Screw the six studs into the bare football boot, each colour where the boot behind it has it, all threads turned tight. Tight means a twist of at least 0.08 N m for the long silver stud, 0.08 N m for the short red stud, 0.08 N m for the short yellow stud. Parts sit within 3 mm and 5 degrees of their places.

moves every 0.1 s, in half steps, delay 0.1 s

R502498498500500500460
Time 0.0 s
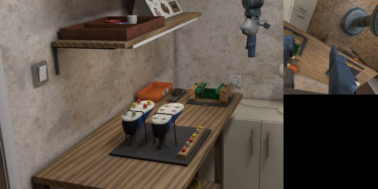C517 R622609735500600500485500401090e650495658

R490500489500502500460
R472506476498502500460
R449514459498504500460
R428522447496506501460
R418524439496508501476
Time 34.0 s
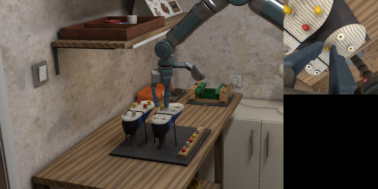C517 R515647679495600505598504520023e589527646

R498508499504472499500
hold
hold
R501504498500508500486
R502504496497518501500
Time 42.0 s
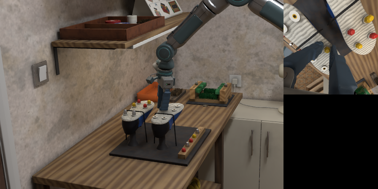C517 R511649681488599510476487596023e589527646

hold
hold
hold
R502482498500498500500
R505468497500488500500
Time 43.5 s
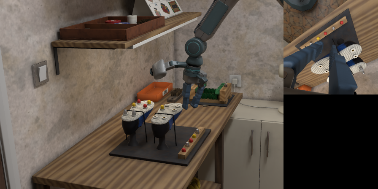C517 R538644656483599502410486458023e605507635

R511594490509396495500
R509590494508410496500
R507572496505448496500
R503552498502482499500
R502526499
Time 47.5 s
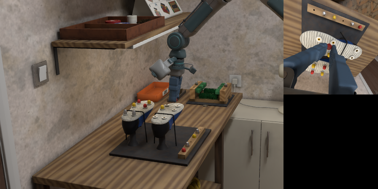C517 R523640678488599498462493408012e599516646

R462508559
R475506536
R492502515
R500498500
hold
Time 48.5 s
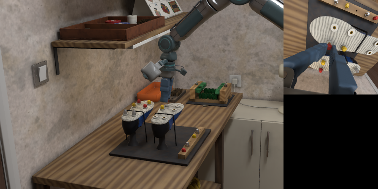C517 R515645689488599498462494408012e593527653

R503508496
R503506496
R501506497
R502504499
hold
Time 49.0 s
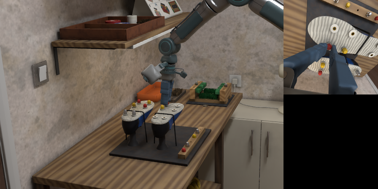C517 R516647689487599498462494408012e592528654

hold
R501504502496546502500
R501504506491592504500
R503504508489610505500
R503504508490612505500
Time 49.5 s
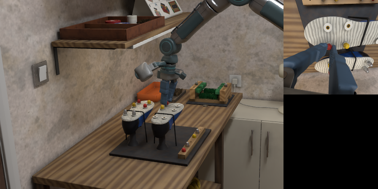C517 R515647690485599500427489433011e592528654

R507504508490610506500
R508504507490610505500
R510504505490610505500
R511504505489610506500
R513504502489610506500
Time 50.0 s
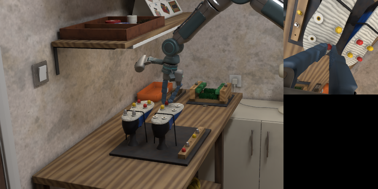C517 R517647693484599506406483530011e593526653

R514506501490610504500
R514506498490610504500
R513506495490612503500
R512506492488612501500
R512506492489602502500
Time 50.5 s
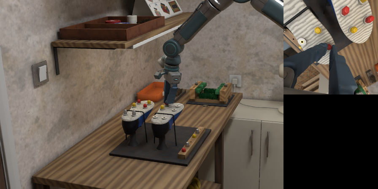C517 R519648693488599510480487597011e593525652

R508506494494564502500
hold
hold
hold
R496500501500500498512
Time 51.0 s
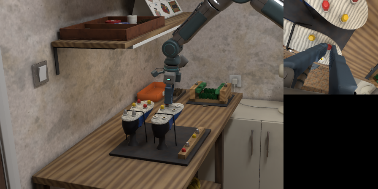C517 R520648692490599511519491598011e593525651

R490496502500498498500
R489494505502484500500
R496490501504464499500
R496484499508430498500
R494482497510398497500
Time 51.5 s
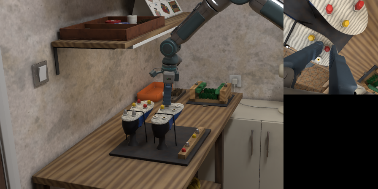C517 R518647693490599510499490599023e592526652

R492488494510386496500
R492494492511384496500
R494498488512382497500
R497498488511382496500
R500498487512384495500
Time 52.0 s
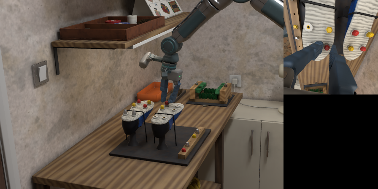C517 R516645692485599508417483553023e593525652

R501498488512384496500
R503496487509384496500
R506496488510382496500
R509498487511382496500
R511498490511384496500
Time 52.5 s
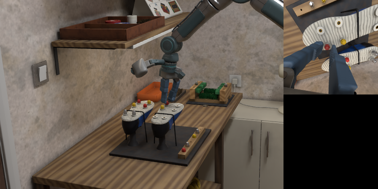C517 R516645689485599501422489438023e593525652

R512498492509384495500
R514498495511384494500
R512498497511384495500
R512498498511384494500
R512498503512384495500
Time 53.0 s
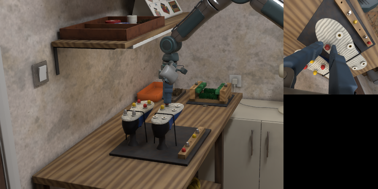C517 R519645687491600498521500402023e593526653

R511498504513382494500
R511496505512384493500
R508498506511384495500
R505502509511384496500
R503506510511388494500
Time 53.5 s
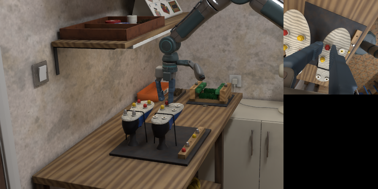C517 R521646690495600502597505476023e593526652

R499512506510414495500
R496512502508444499500
R499506498504472499500
R501500496
hold
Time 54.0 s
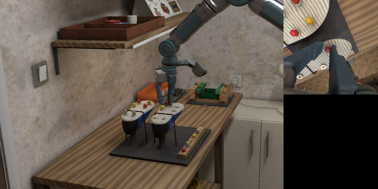C517 R520648691496600506594502534023e591528652

hold
R501500496499508502486
R501500496499518502500
R502500494497540501500
R502500492493564502500
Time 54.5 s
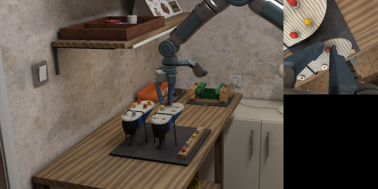C517 R520648691496600506597503525015e591528652

R502500490491590504500
R501500490490608505500
R499500490488616505495
R497500490487618506500
R495500491488620507500
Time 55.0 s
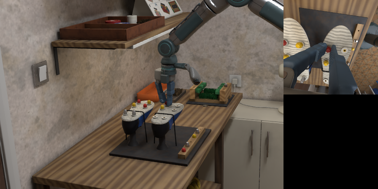C517 R520648689496600501578504438013e591528653

R496500493488620508500
R494500494487618508500
R495500496486618508500
R494500499487618507500
R494498501487618506500
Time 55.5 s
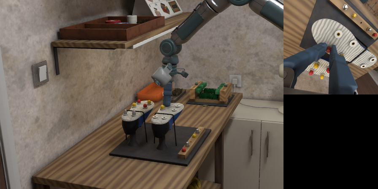C517 R518648688489599499478496403014e592528653

R494498502488618507500
R495498504488616507500
R498498506489616507500
R499498506490618506500
R503500507490616506500
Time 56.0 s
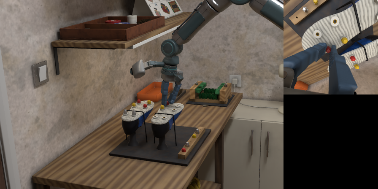C517 R516648690485599503404486478014e593527653

R504500506488616506500
R506500507489616507500
R507500505489618505500
R509500505490618503500
R510500503489616504500
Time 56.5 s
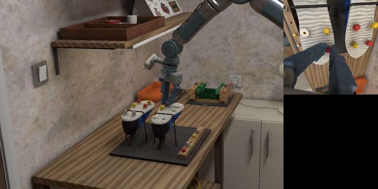C517 R516648692485599508430483570014e593526652

R513500502489616504500
R513500499489608503500
R510500498492568502500
hold
hold
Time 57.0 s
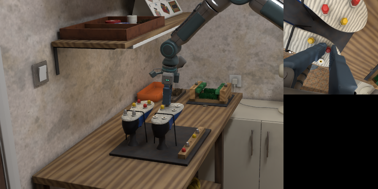C517 R518648692490599510519492598014e592526652

R506500499500500498500
hold
hold
R504498499500498500510
R504496501500496500500
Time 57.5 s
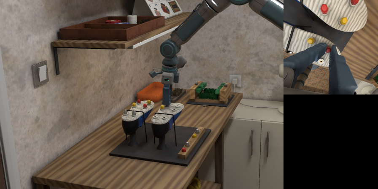C517 R518648692491599510520492598014e592527652

R503492503501482498500
R501486504503462497500
R496484499508428498500
R491482495510398497500
R492488492512386496500
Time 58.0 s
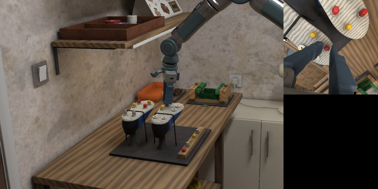C517 R518646693488599510479488597024e593526652

R492494492511384497500
R494498490511384496500
R496498489511382496500
R500498487512382495500
R502496486512384496500
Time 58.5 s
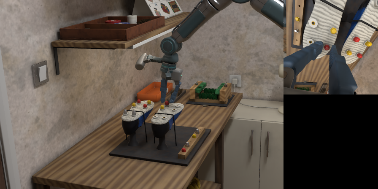C517 R515645691485599506404484522024e593525652

R505496486510384498500
R506498488510384496500
R508498489511384496500
R510498489511382496500
R512498492509382495500
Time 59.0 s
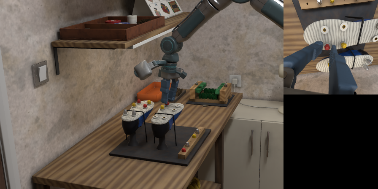C517 R516645688486599500437491423024e593525652

R514498495511384494500
R513498499511384495500
R514496500511384494500
R512498501512384495500
R511498504513384494500
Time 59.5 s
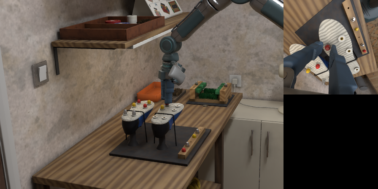C517 R519646688492600499542502409024e593526653

R510498507512384493500
R507498507511384495500
R505502509511384496500
R504506507513388496500
R498510504510414495500
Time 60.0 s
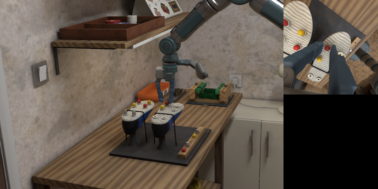C517 R521647690495600503600505497024e592526653

R496512500506444497500
R496508499504472499500
hold
hold
R501500498500508500486
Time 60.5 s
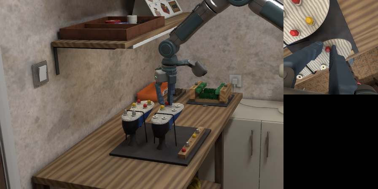C517 R520648691496600506594502534024e591528652

R501500496497518501500
R502500494497540503500
R502500492495564503500
R502502490491590504500
R501502490488610505500
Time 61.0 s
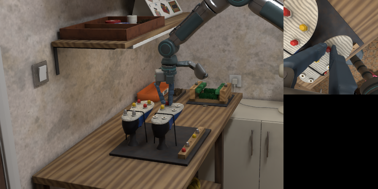C517 R520648690496600504600504498013e591528652

R499502490488618505496
R497500490487620506504
R498500492488620507500
R496500493487618507500
R494500494487618506500
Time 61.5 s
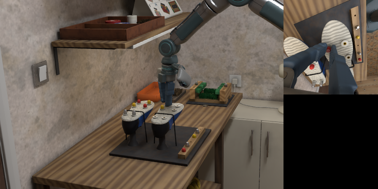C517 R519648689493600500543503410013e591528653

R494500498487620506500
R494500499487620507500
R494500501487618508500
R496500501488618507500
R498500504489620508500
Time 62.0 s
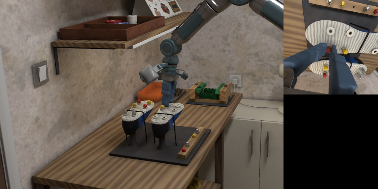C517 R517648689487599500439492421013e592527653

R498500506488620508500
R499500506487620507500
R503500507488620506500
R504500508490618506500
R506502507489618505500
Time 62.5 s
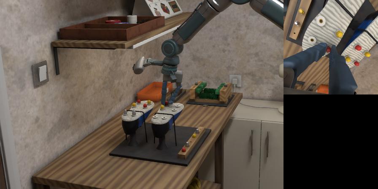C517 R516648691484599505404483521013e593526653

R507502505489620505500
R509502505489620506500
R510502503489620504500
R513502502487618503500
R513502499489610503500
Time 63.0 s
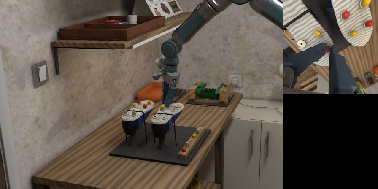C517 R517648692488599510477488597012e592526652

R510502498494570502500
R506502499498526500500
hold
hold
R504500499500502500511
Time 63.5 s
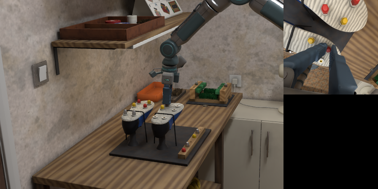C517 R518648692491599510518492598012e592527652

R504498501500500500500
R503494503502486500500
R501488504504464499500
R496484499507430496500
R493484495509400495500
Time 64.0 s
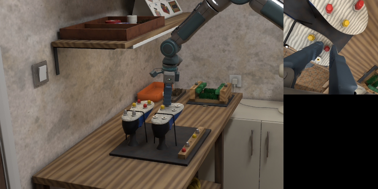C517 R518647693490599510498490599024e592526652

R492488494510386496500
R494494492511384496500
R494496490512382497500
R495496486511382496500
R500498487510384497500
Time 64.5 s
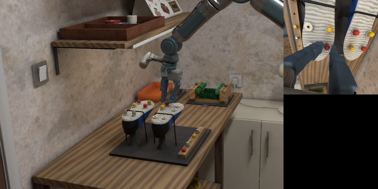C517 R516645692485599507412483544024e593525652

R501498488510384497500
R503498487511384495500
R505498486512382496500
R509498487511382496500
R511496492509384495500
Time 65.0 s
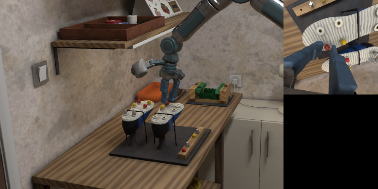C517 R516646688485599501422489438024e593525652

R512498494509384495500
R514500495511384494500
R514498496511384495500
R512496498511384494500
R512496501512384495500
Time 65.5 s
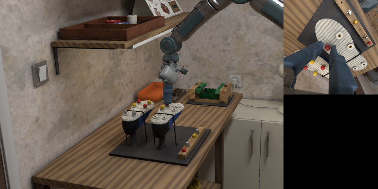C517 R519646688491600498520500402024e593526653

R511498504512382496500
R510498506512384493500
R508498509513384493500
R505502509511384496500
R503506508511388494500
